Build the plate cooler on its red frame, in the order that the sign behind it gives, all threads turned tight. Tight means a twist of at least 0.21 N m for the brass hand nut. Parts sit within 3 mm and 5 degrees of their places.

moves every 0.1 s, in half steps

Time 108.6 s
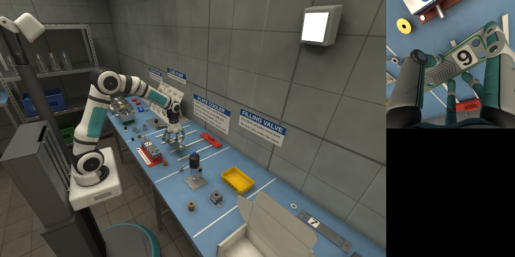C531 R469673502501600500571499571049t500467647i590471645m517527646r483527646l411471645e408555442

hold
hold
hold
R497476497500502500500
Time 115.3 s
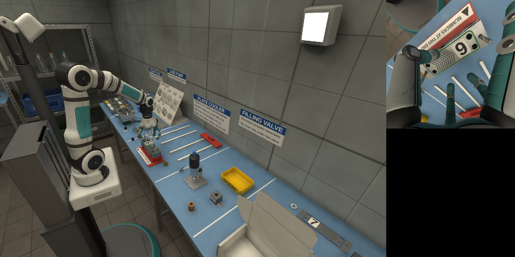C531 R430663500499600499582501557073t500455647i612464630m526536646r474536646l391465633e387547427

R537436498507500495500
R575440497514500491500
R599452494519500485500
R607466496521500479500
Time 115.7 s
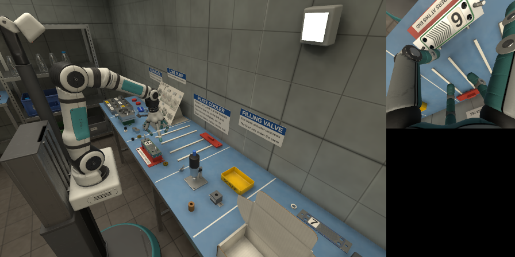C531 R446651500508599509582488556074t500455647i612464630m526536646r474537646l391465633e385546422

R610474496523500475500
R610476496522500472500
R610480496521500470500
R610482496519500469500
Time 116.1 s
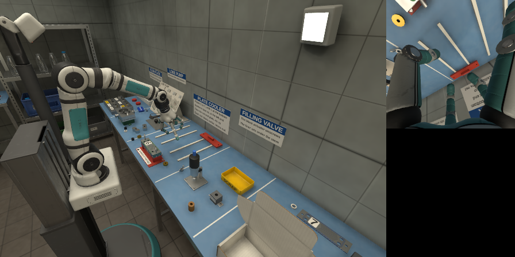C531 R471647500526593525577464553074t500455647i612464630m526536646r474537646l391465633e386546421

R612484498518500468500
R610484496517500469500
R599486497511502475500
R586490496507502480500
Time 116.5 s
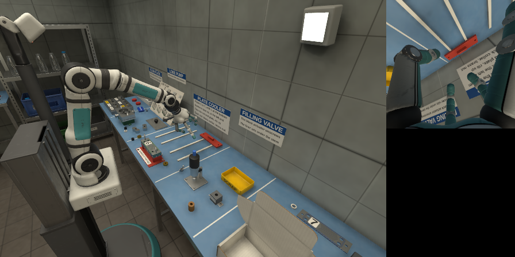C531 R494643500544584533569445548074t500455647i612464630m526536646r474537646l391465633e392547424

R562492499505502486500
R537496498502502491500
R515496498
hold
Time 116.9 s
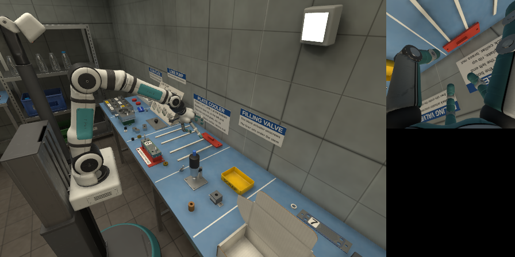C531 R501642500548581534566441547074t500455647i612464630m526536646r474537646l391465633e396548426

hold
hold
hold
B501496500
B503490500
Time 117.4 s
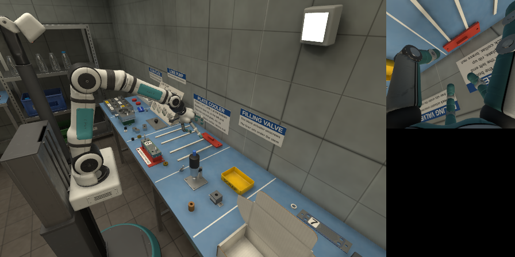C531 R501642500548581534566441547074t500455647i612464630m526536646r474537646l391465633e396548425

B504482500
B506475500
B508468500
B510462499
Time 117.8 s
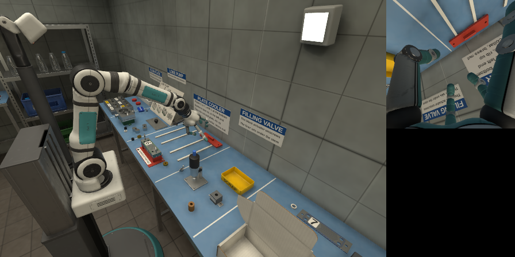C531 R509642491548581534566441547074t500455647i612464630m526536646r474537646l391465633e403548417

B511456499
B512450500
B513445500
B515441499
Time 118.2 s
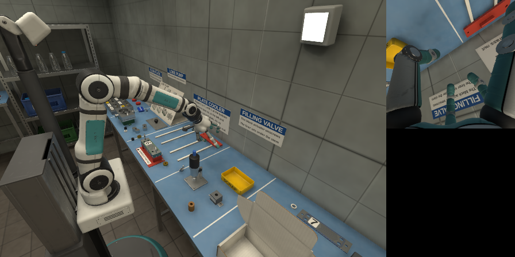C531 R524642473548581534566441547074t500455647i612464630m526536646r474537646l391465633e417548401

B516438499
B516434499
B516432499
B517430499
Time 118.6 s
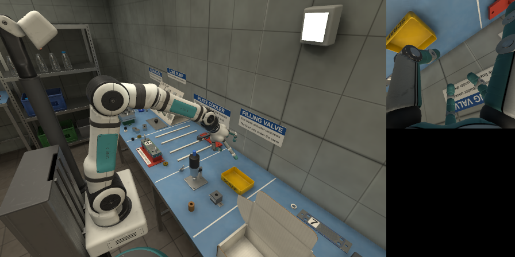C531 R544642450548581533566441546074t500455647i612464630m526536646r474537646l391465633e436548379

B518430500
B518429500
B517430499
B517432499
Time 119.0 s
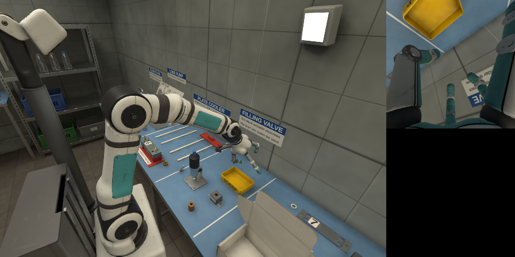C531 R565643426548581533566441546074t500455647i612464630m526536646r474537646l391465633e456548355

B516434499
B516437499
B515441499
B514445500
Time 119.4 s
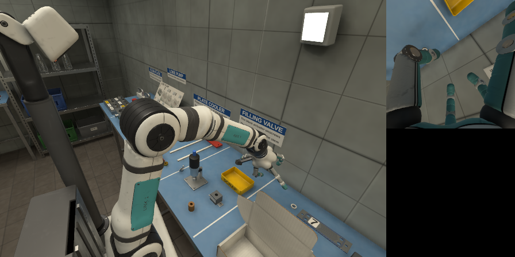C531 R583643405548581533566441546074t500455647i612464630m526536646r474537646l391465633e475548334

B512450500
B511455500
B509461499
B508468499
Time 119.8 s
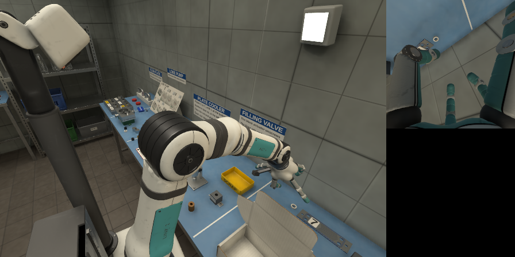C531 R595642390549581533567441546074t500455647i612464630m526536646r474537646l391465633e488548318

B506475500
B505482500
B503489500
hold
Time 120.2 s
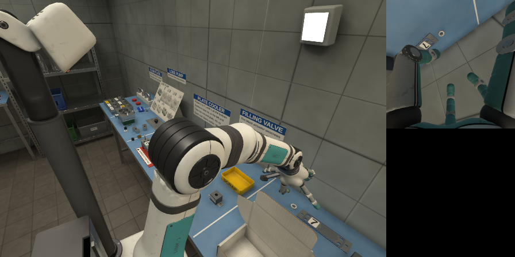C531 R600642384549581533567441546074t500455647i612464630m526536646r474537646l391465633e493548311

hold
R501500498
R516506490496500502500
R538516480492500506500
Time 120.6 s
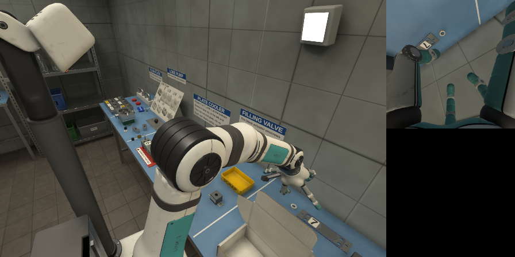C531 R602644384548582531567443547074t500455647i612464630m526536646r474537646l391465633e495549312

R566528470484502515500
R587540461477502523500
R592548458475500529500
R588552460477500533500
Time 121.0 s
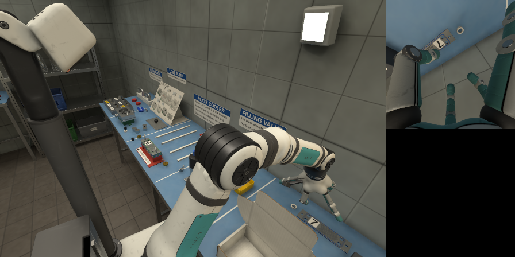C531 R619653376531593517576465555074t500455647i612464630m526536646r474537646l391465633e513556319

R578554465477500533500
R569556467481500531500
R562558472484500528500
R551566475486498525500
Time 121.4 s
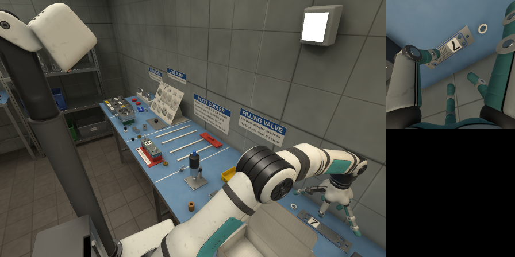C531 R634666369508600504581491558074t500455647i612464630m526536646r474537646l391465633e536574326

R536566483490498521500
R519550490495500512500
R507526495499500504500
R498508499
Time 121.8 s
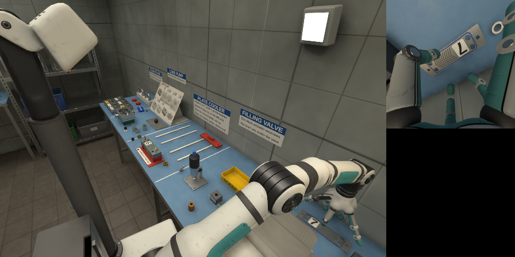C531 R637676367500600500581500559074t500455647i612464630m526536646r474537646l391465633e546588329

hold
R498498499
hold
R501506498
R506530500
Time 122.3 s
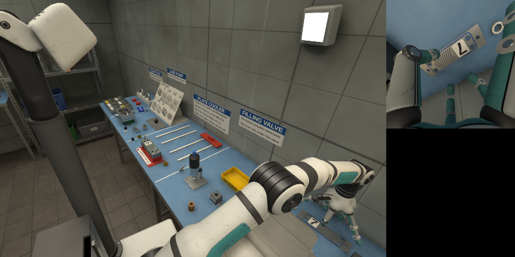C531 R637677368500600500581500559074t500455647i612464630m526536646r474537646l391465633e546588329

R508550499
R504558498
R501552498500500500500
R497542497
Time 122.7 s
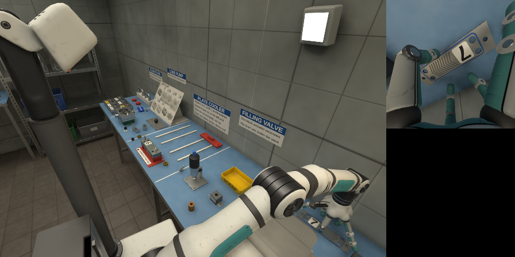C531 R639688368500600500581500559074t500455647i612464630m526536646r474537646l391465633e549594330

R498530499
R498520499
R498512499
hold
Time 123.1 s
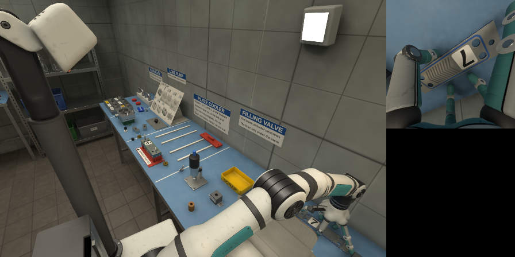C531 R639694368500600500581500559074t500455647i612464630m526536646r474537646l391465633e550596330

hold
R497498497
R498496496t500502500m499499501r501499501
Rt500505500m497496500r503496500
Rt500509500m495494500r505493500
Rt500511500m494492500r506491500
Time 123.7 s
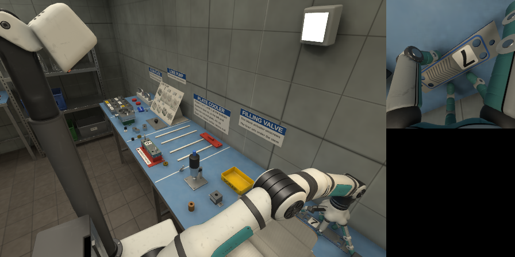C531 R639693368500600500581500559066t500460647i612464630m524533647r476534647l391465633e550596330

Rt500505500r506491500
Rt500498500m500499500r501499500
Rt500505499m498497499r502497499
Rt500510497i496501504m496495498r503495498l499499499
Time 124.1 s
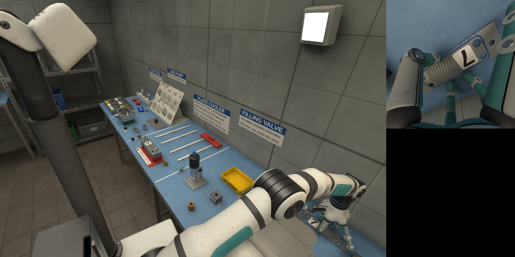C531 R639693368500600500581500559055t500464647i612464630m521529647r480529647l391465633e550596330

Rt500511497i494502505m495494498r504494498l502500502
Rt500508497l504501503
R498500499t500509496i494502505m496493497r504493497l505502504
Ri494502505r504493497l505502504
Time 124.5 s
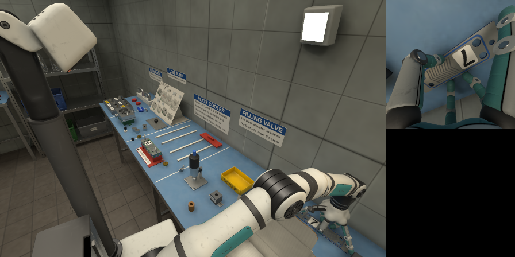C531 R638693368500600500581500559051t500468646i606466635m519528646r481528646l395466636e550596330

Ri494502504l506502504
Ri494502504l506502504
Ri494502504
Ri493502504l505501503
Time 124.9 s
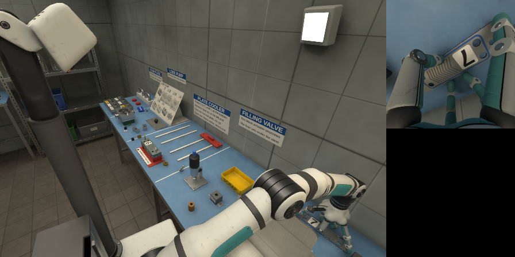C531 R638693368500600500581500559050t500468646i599468640m518528646r481528646l401468641e550596330

hold
Ri495502503l504501502
R498504499i495502502
R498506499l502501501
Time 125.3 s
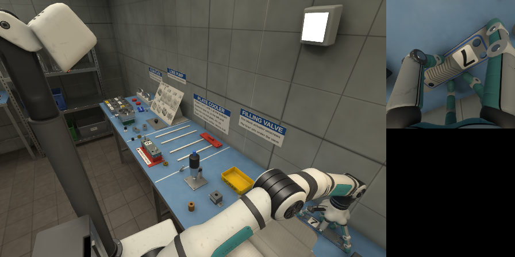C531 R638693368500600500581500559050t500468646i592470644m518528646r481528646l406469643e550596330

Ri497501501l503501501
hold
R500502497
R500498497l502501501
R497490497
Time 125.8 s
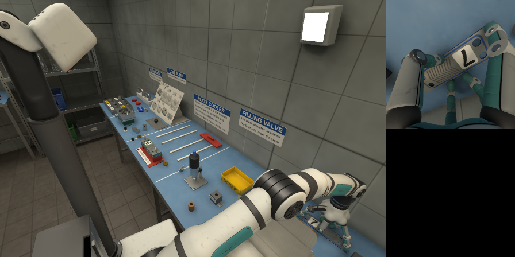C531 R639693368499600500581501559050t500468646i589471645m518528646r482528646l410470644e550596330

R497478497
R498458499
R500444497
R498430499
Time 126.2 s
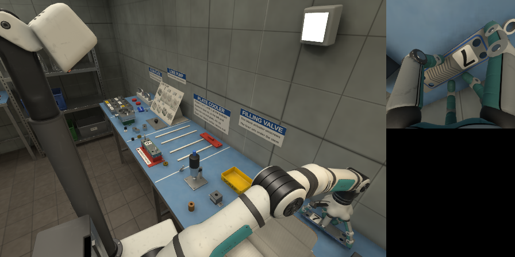C531 R638684368500600500581500559050t500468646i589471645m518528646r482528646l410471645e549593330

R498426499
R498448499
hold
hold
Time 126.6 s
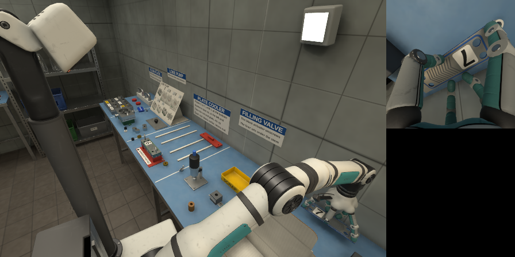C531 R638676368500600500581500559050t500468646i589471645m518528646r482528646l410471645e547589329

hold
R492480501501500496500
R482462506504500493500
R459448520507500485500
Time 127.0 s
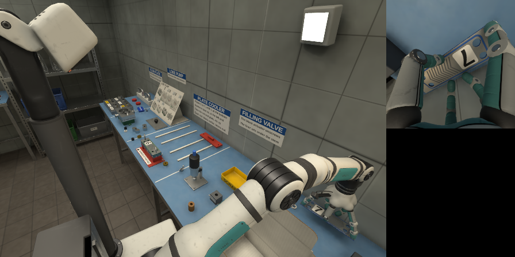C531 R636671369504600502581496559050t500468646i589471645m518528646r482528646l410471645e544585328

R438446531510500479500
R421448540515500473500
R415456543518502470500
R414462544521502470500
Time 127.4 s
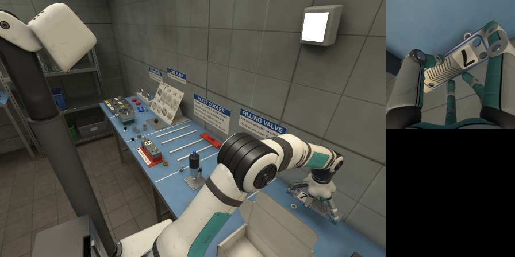C531 R620661379524596513578473556050t500468646i589471645m518528646r482528646l410471645e525565325

R414468544522500472500
R412470543525498474500
R411472544527498475500
R419476541524498481500
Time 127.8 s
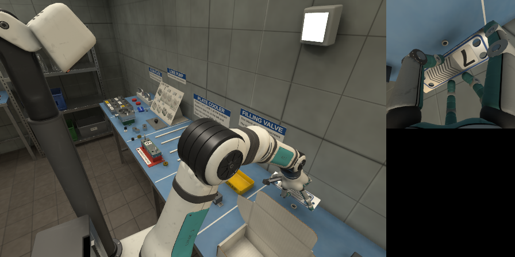C531 R602655389542586530570448550050t500468646i589471645m518528646r482528646l410471645e505553319

R430480535519498487500
R451486523512498495500
R468490515507498498500
R486494507
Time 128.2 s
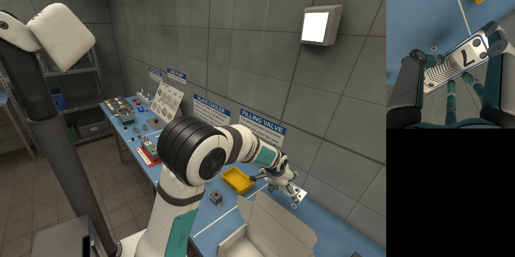C531 R593653395546581537567441546050t500468646i589471645m518528646r482528646l410471645e497550316

R494496500503500500500
hold
hold
R500498497
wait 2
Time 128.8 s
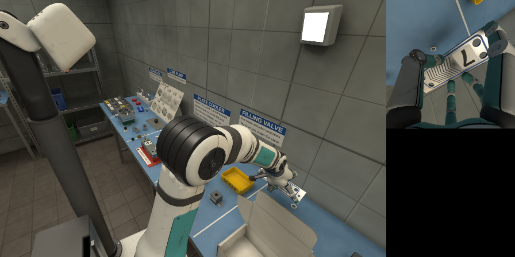C531 R592653395546581538567441545050t500468646i589471645m518528646r482528646l410471645e496550316

B500505500
B499511500
B498519500
B497525500
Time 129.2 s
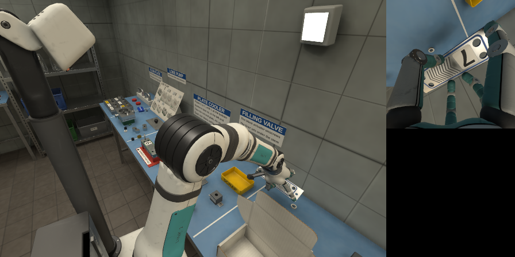C531 R591653398546581538567441545050t500468646i589471645m518528646r482528646l410471645e494550319

B496531500
B496537499
B496542499
B495546500
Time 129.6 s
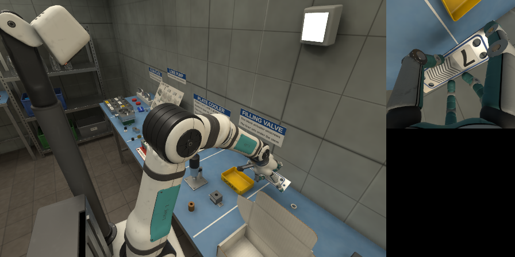C531 R582653411546581538567441545050t500468646i589471645m518528646r482528646l410471645e486550332

B494551500
B494555499
B493558499
B493560500
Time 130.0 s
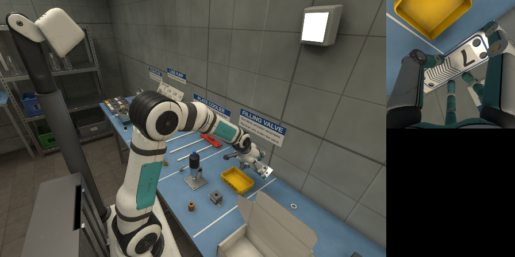C531 R570653431546581537567441545050t500468646i589471645m518528646r482528646l410471645e473550352

B493562500
B493563500
B493564499
B493563499
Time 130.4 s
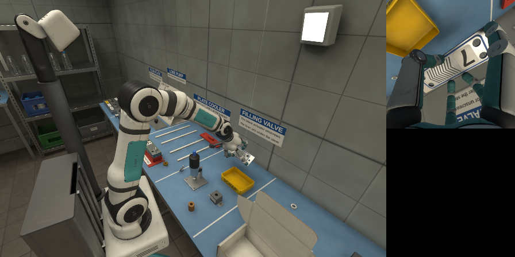C531 R555653454546581537567441545050t500468646i589471645m518528646r482528646l410471645e459550375

B493562499
B493561500
B493559500
B494556500
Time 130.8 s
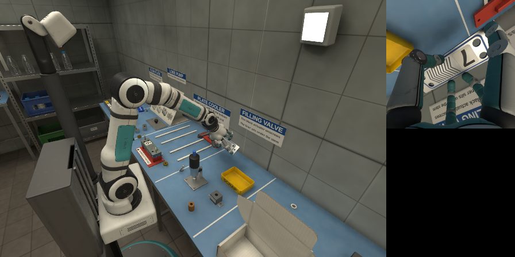C531 R541653476546581537567441545050t500468646i589471645m518528646r482528646l410471645e444550397

B494553499
B495549499
B495544500
B496538500
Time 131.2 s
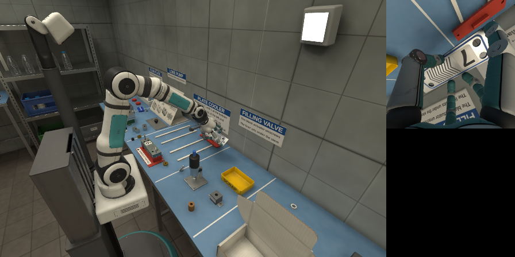C531 R530653494546581537567441545050t500468646i589471645m518528646r482528646l410471645e433550416

B496533500
B497527500
B498521500
B498514500
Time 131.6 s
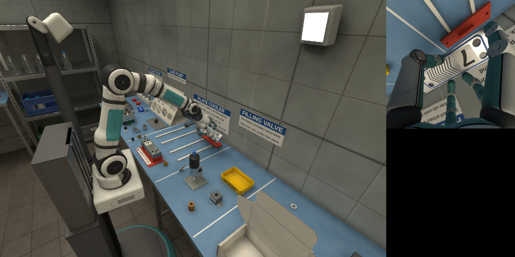C531 R523653504546581537567441545050t500468646i589471645m518528646r482528646l410471645e426550426

B499508500
hold
hold
hold
